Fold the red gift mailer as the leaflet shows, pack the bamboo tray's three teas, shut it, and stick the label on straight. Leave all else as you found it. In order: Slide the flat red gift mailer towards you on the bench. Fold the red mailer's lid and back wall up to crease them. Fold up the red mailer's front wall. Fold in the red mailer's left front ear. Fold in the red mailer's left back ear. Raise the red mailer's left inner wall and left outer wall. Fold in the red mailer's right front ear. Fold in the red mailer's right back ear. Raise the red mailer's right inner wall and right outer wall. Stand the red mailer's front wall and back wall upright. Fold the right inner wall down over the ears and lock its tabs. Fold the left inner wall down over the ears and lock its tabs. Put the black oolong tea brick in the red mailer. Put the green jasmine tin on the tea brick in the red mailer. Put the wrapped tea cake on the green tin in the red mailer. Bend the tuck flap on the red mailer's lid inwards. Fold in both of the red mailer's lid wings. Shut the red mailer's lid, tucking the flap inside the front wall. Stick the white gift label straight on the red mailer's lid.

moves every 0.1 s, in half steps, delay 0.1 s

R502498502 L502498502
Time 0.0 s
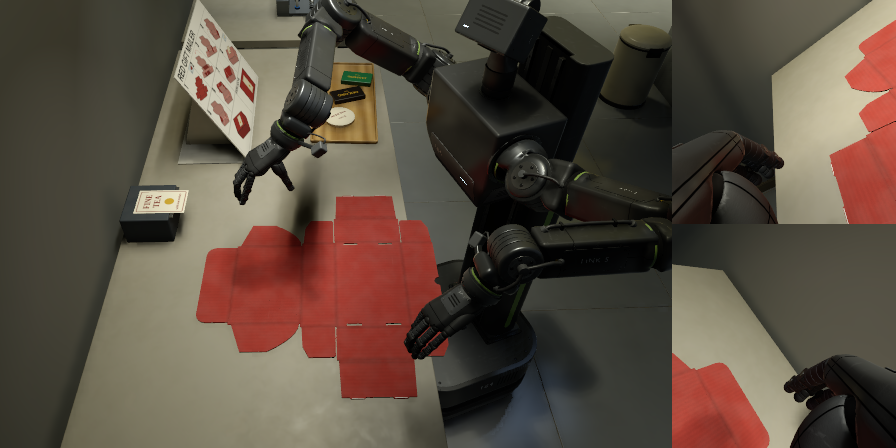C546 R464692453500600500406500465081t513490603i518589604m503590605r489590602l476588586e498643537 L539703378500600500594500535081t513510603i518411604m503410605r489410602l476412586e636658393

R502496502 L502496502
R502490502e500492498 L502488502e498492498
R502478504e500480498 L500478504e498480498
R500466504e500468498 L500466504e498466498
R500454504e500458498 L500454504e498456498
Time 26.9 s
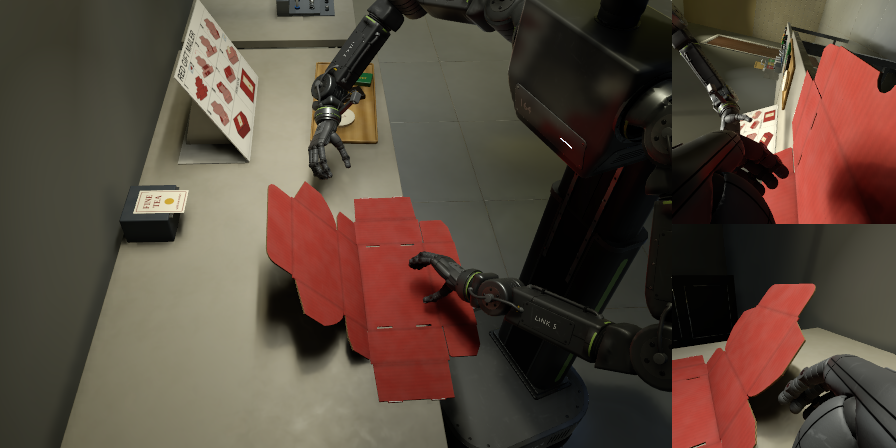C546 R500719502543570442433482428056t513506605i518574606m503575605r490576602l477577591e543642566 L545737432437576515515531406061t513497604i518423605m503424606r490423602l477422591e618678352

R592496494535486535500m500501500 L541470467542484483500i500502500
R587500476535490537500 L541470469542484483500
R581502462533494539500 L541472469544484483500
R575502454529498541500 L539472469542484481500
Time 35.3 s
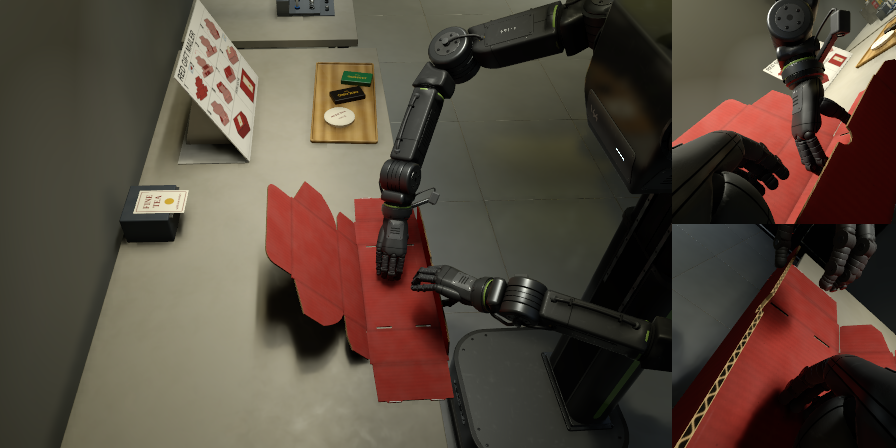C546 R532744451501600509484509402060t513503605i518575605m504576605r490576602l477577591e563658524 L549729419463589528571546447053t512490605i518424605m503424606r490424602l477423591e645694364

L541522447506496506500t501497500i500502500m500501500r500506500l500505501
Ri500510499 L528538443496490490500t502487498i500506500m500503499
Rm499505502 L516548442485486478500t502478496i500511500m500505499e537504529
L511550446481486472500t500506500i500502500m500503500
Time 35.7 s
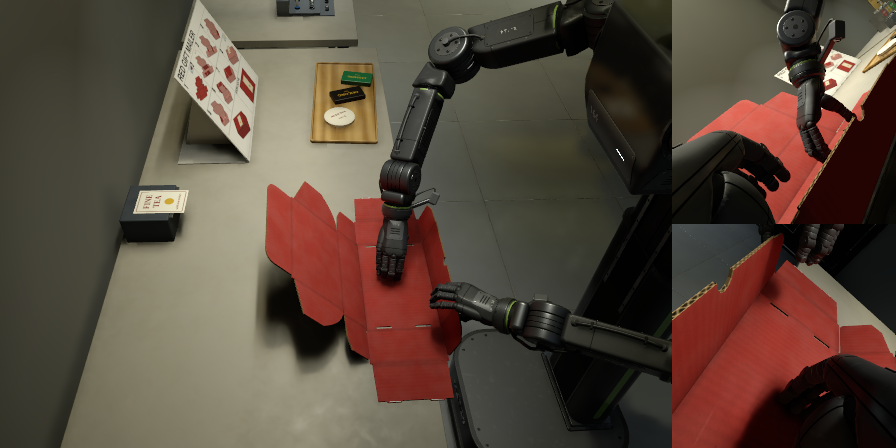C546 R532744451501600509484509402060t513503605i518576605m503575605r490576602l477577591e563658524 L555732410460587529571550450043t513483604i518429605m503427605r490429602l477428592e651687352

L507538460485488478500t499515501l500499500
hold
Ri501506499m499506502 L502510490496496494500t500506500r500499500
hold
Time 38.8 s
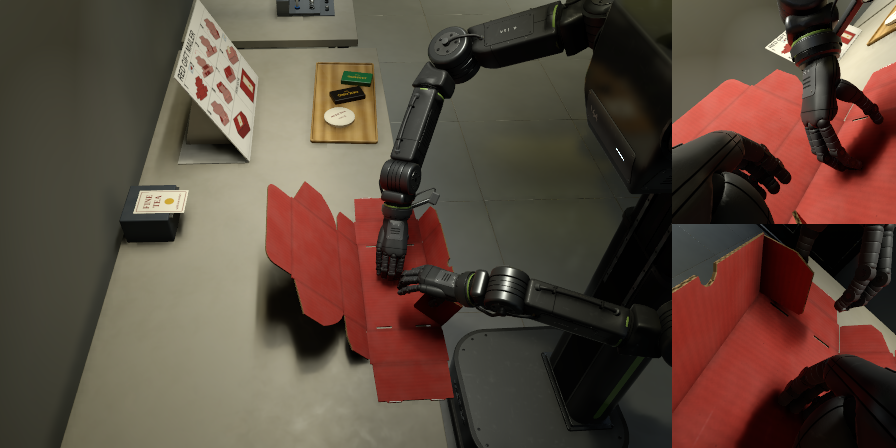C546 R532744451501600509484509402059t513503605i518573605m504576605r490576602l477577591e563658524 L540729419468593520578538450050t511492604i518430605m503429605r490429602l476427592e641698374

L511508522
Ri500504500m498514501 L502506500502500498500
Ri500505500 L495502472506500492500t502500499e491498480
L489500444510498486500t502501499
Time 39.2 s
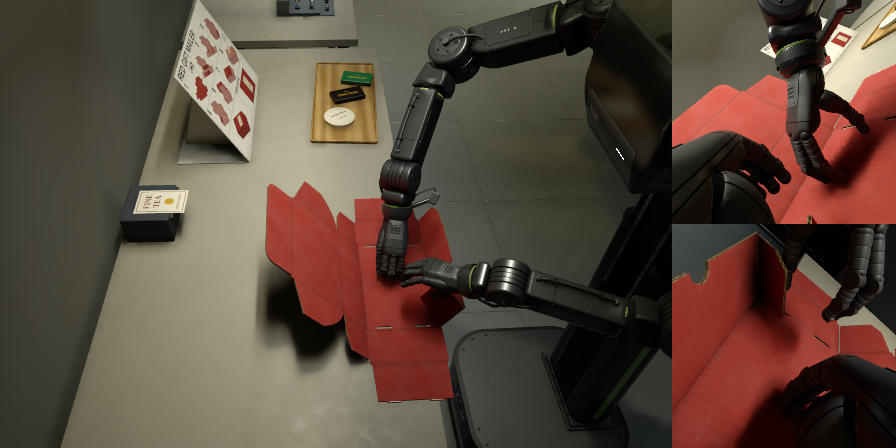C546 R532744451501600509484509402059t513503605i518574605m504576605r490576602l477577591e563658524 L543731425468593520578538450047t512490605i518430605m503429605r490429602l476427592e643698377

L484500426512498482500
Ri500505500 L482500416515496480500t501503500
L477500403521492475500
Ri500506500m498513502 L475500393527488471500t500502500
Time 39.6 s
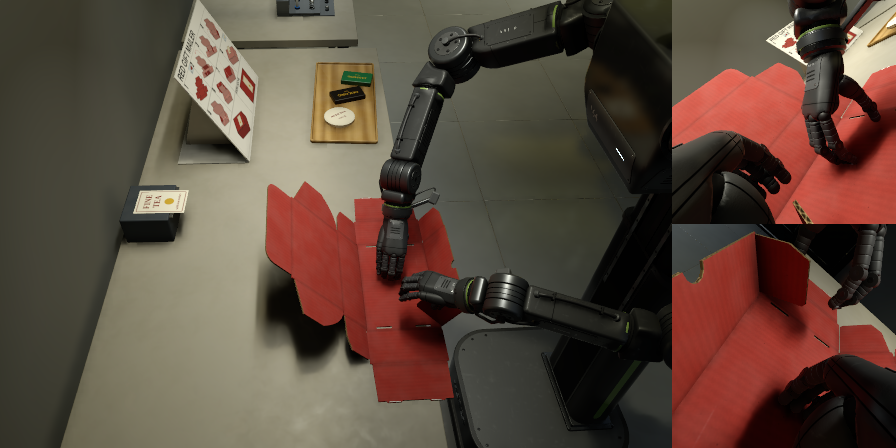C546 R532744451501600509484509402060t513503605i517574605m503576605r490576602l477577591e563658524 L541731418474594524581534453048t513490604i518430605m503429605r490429602l476427592e640697369

L471500385531486469500t499501500
L463504385533484467500e458474441
L447512397533484467500e441482464
Ri501504499 L430520414533484467500
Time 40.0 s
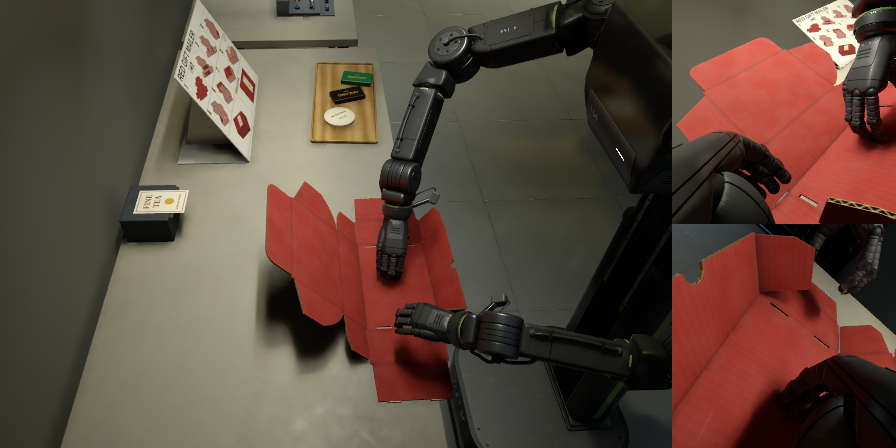C546 R532744451501600509484509402060t513503605i517576606m503576605r490576602l477577591e563658524 L538731399489592538589526463050t513492604i518430605m503429605r490429602l476427592e634693358

L414528430533484467500
L402532443533482467500
Ri500497500m499515501 L395534459533482467500
L395534479533482469500
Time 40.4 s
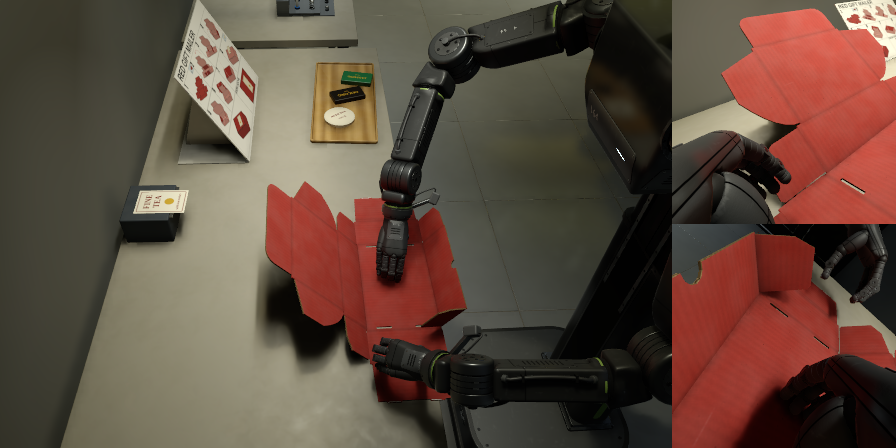C546 R532744451501600509484509402062t513503605i518580605m503575606r490576602l477577591e563658524 L526735387501584554596515475050t513492604i518430605m503429605r490429602l476427592e620691356

Ri499496501 L404530503529484471500
Ri500498500m498516501 L423526528523488477500
L453518555514492486500
L486508560
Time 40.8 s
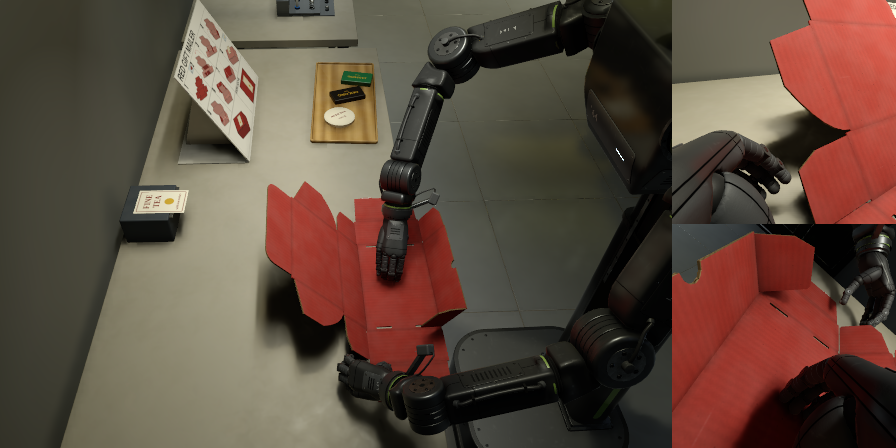C546 R532744451501600509484509402060t513503605i518577605m504574605r490576602l477577591e563658524 L511739386508572569599503485050t513492604i518430605m503429605r490429602l476427592e599688362

Ri499498500m498517500 L519490542500502498500
Ri499499500 L543476519498506500500
L556468508496514500500
Rm498516501 L560470514496518500500
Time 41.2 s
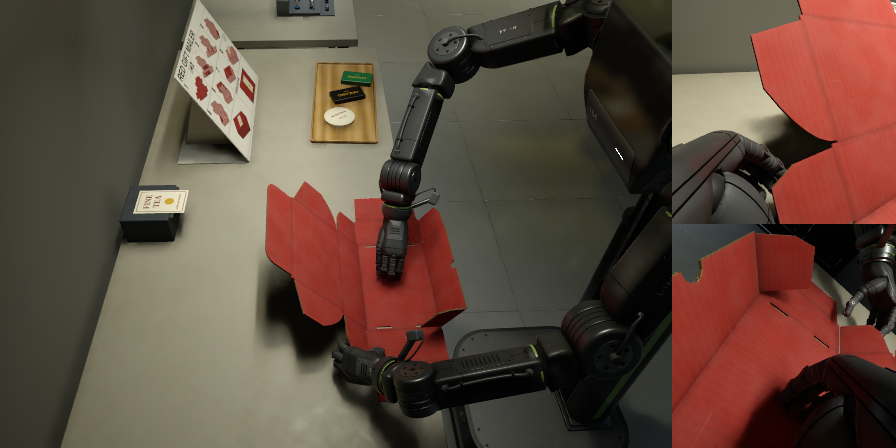C546 R532744451501600509484509402060t513503605i518576605m504575605r490576602l477577591e563658524 L511739394510571570599500486050t513492604i518430605m503429605r490429602l476427592e600689365

L559474524496522500500
L551476539496524500500
Ri500499501m498517501 L539476549494524502500
L526480559492524502500i501502500
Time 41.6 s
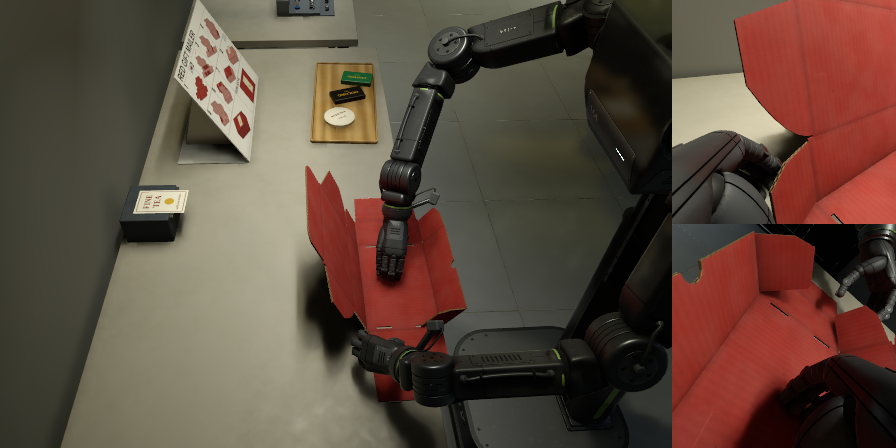C546 R532744451501600509484509402060t513503605i518576605m503575605r490576602l477577591e563658524 L520735396516572567597500477051t513492604i517428605m503429605r490429602l476427592e608690361

L512486566492524502500
L500494568492522502500
L488500564492522504500
L482508557492520504500
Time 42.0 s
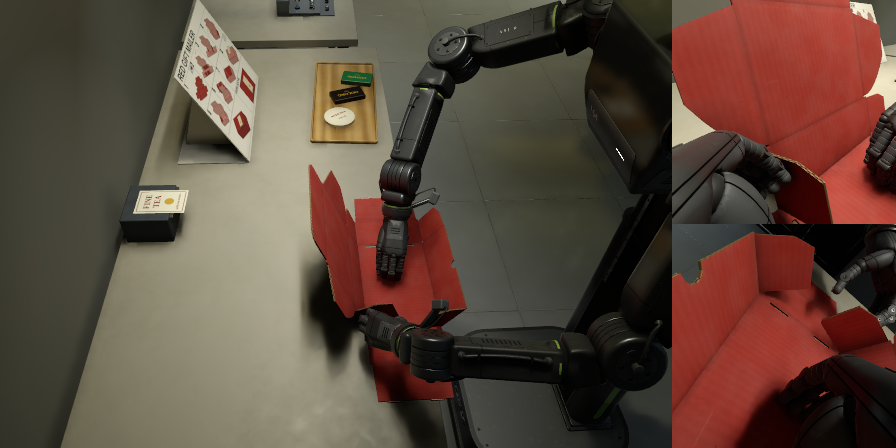C546 R532744451501600509484509402060t513503605i518576606m503575605r490576602l477577591e563658524 L524732406524576561593500464050t513492604i517430605m503429605r490429602l476427592e607691362

Rm498517500 L477512545492516504500
L481512535494512502500i500499500
L487508520
Ri500498500 L498500494502498500500m500499500
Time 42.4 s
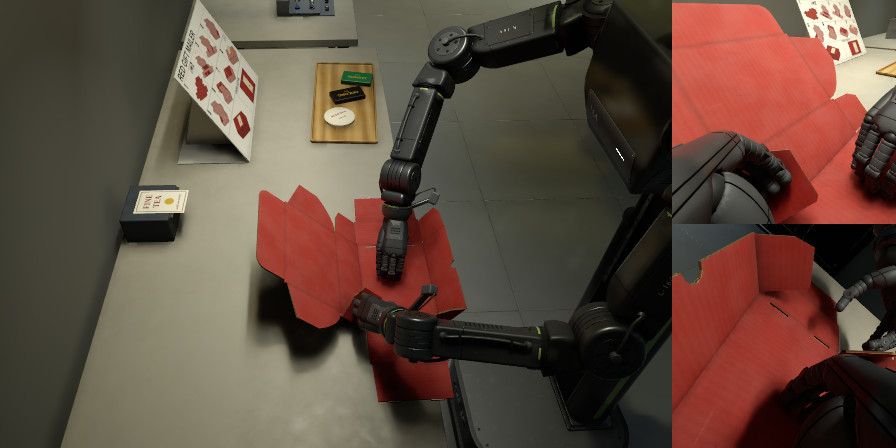C546 R532744451501600509484509402060t513503605i518576606m503575605r490576602l477577591e563658524 L521733413528578556590500456049t513492604i518430605m503430605r490429602l476427592e601690366

L517488450506486498500
L534476409510480496500
Ri500498500 L547468387508482496500
L545470391
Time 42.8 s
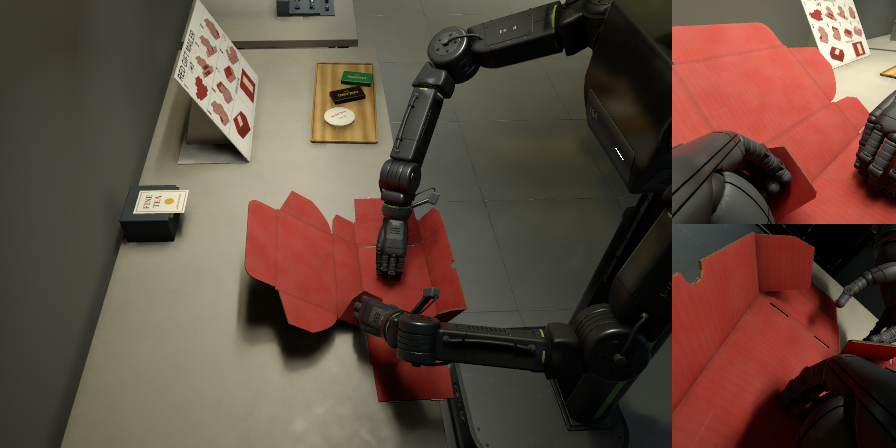C546 R532744451501600509484509402060t513503605i518576605m504576605r490576602l477577591e563658524 L522732411527578557591500457050t513492604i518430605m503429605r490429602l476427592e604690364

L532480425
Ri500498500m497518501 L517490460
hold
hold
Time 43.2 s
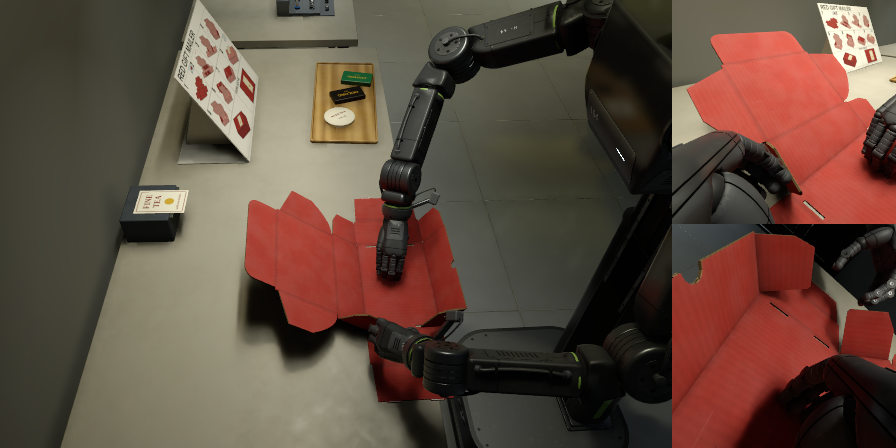C546 R532744451501600509484509402060t513503605i518576605m503575605r490576602l477577591e563658524 L528728396524576561593500463050t513492604i518430605m503429605r490429602l476427592e612689356

Ri500498500m498518500
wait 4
L498502498
hold
hold
hold
Ri500498501 L526508483504486500500t500504500i500495500m500496500r500496500l500496499
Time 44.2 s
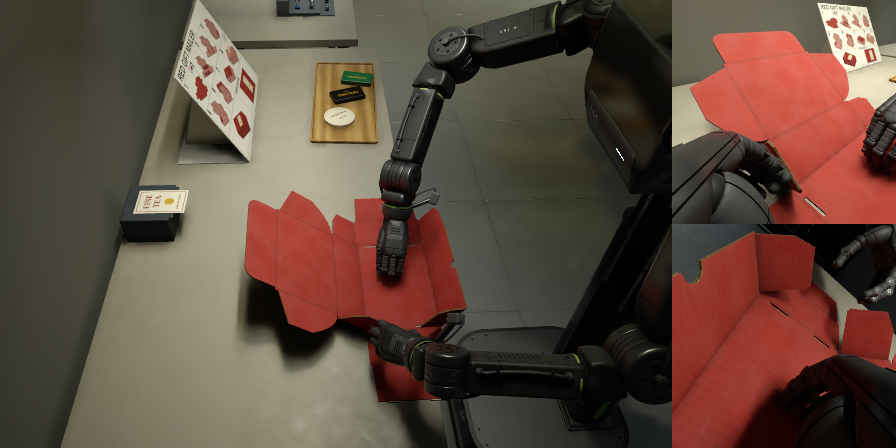C546 R532744451501600509484509402060t513503605i518576605m503575605r490576602l477577591e563658524 L529728395524576561593500463050t513492604i518430605m503429605r490429602l476427592e612689355

L551514467508470502500t500505500m500495500r500495500
L573518452512458502500i500496500
L581520448514454502500
L583520446514452502500
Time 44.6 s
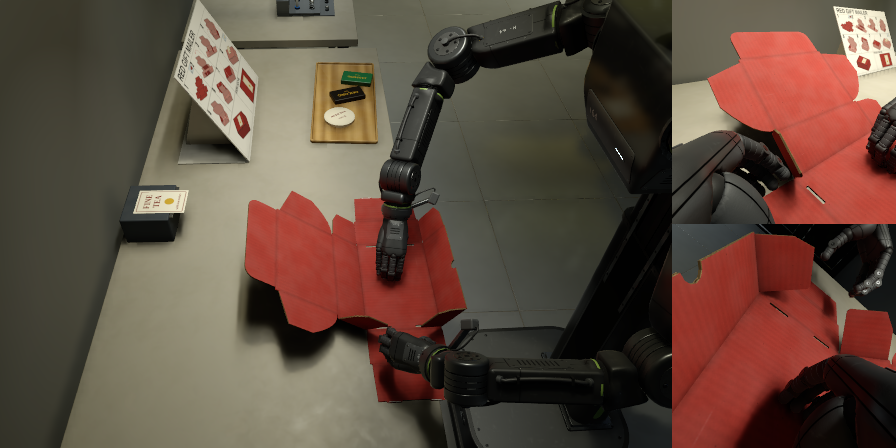C546 R532744451501600509484509402060t513503605i518575606m503576605r490576602l477577591e563658524 L533729392518574564596501471058t513496604i518426605m503425605r490425602l476423591e622690354

Rm498515501 L585522448514450500500
Rm498514501 L585522448514450500500
Ri500499500 L585522450514450500500
Rm498513501 L581524450514452502500
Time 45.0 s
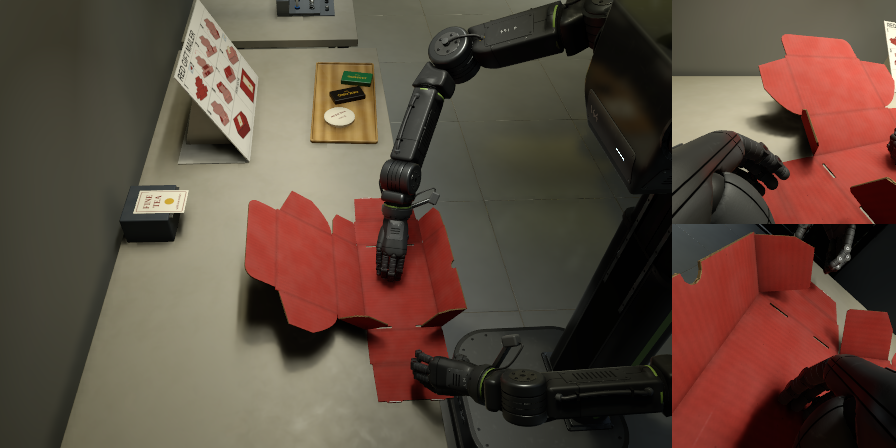C546 R532744451501600509484509402061t513503605i518575606m503578605r490576602l477577591e563658524 L545732384500569572600503498060t513497604i518425605m503424605r490424602l476423591e643690355

L577530450512452502500
Rm499512501 L567546454512452502500
L555564459512450500500
Rm499511502 L545578463514450500500
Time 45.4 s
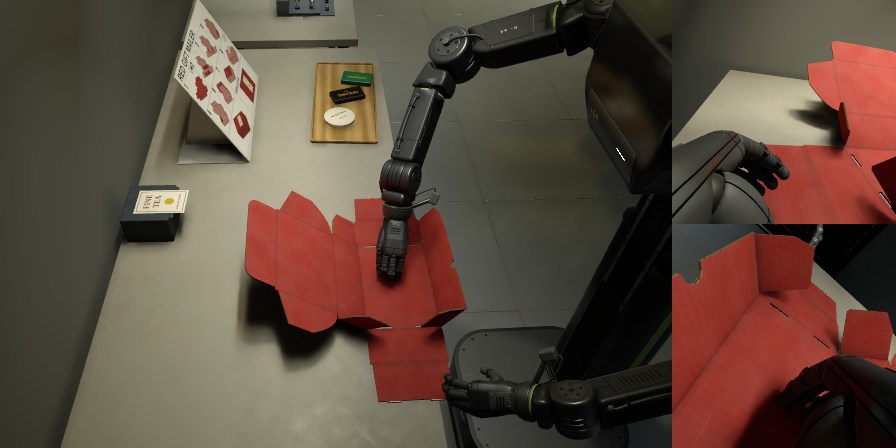C546 R532744451501600509484509402061t513503605i518575606m503578605r490576602l477577591e563658524 L558736376477563574596503528060t513497604i518425605m503424605r490424602l476423591e660689362

L535582469512452500500e518516574
Rm499510502 L518580490510466500500e499516550
L500570512e485516526
Ri500500499m499510502 L485550532e480512505
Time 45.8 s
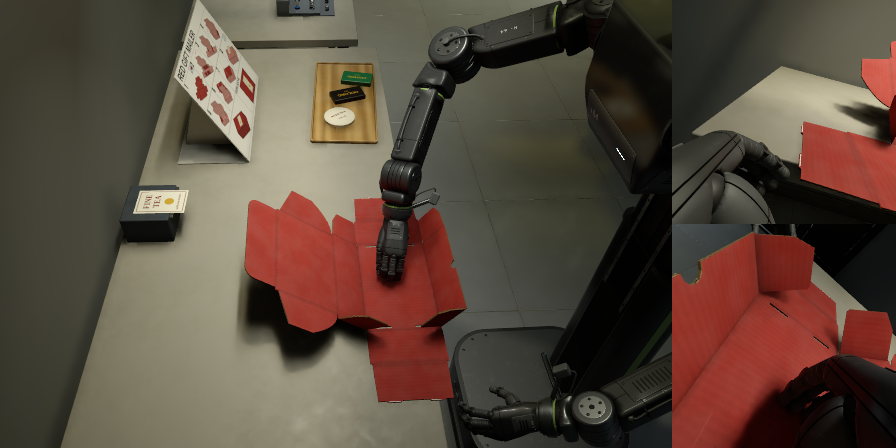C546 R532744451501600509484509402061t513503605i518575606m503578605r490576602l477577591e563658524 L564748370458558570586501551060t513497604i518425605m503424605r490424602l476423591e664691373

Rm499509502 L477528543e484508500
Ri500501500 L473512549e488506500
Rm499509502 L473498547e492502498
L479466533
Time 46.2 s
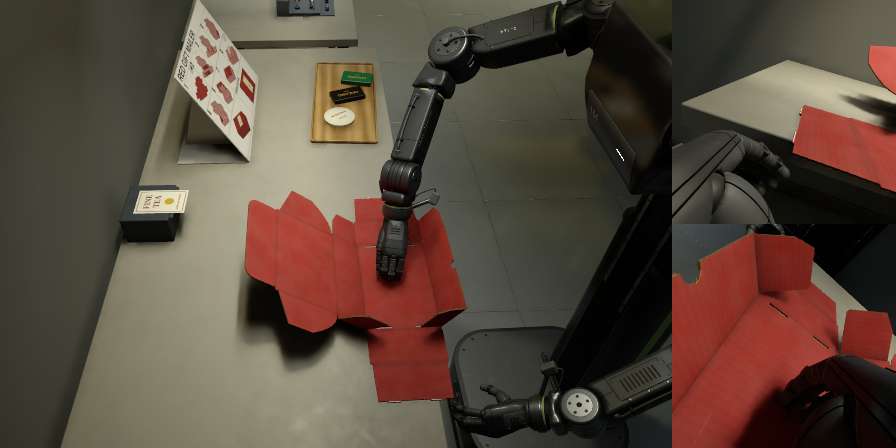C546 R532744451501600509484509402060t513503605i518574605m503577605r490576602l477577591e563658524 L562754375456557569584500554060t513497604i518425605m503424605r490424602l476423591e661692375

Rm499508502 L488434518
L494406514e536462439
L495394522e539470471
Rm500507502 L493390534i500499500e537488523
